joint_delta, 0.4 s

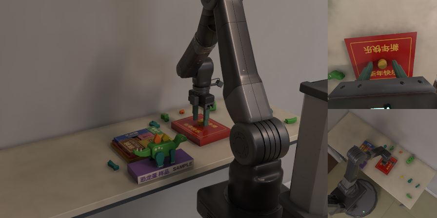R joints 3 37 96 0 46 -100, 504 -89 904, 0 0 -100, -99 -12 0, 56. Torso joints 460. Base. Camera -535 548 1457, 84 -38 -38, -42 -91 -2

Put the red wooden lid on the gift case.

R500507502500491500461 B500500500
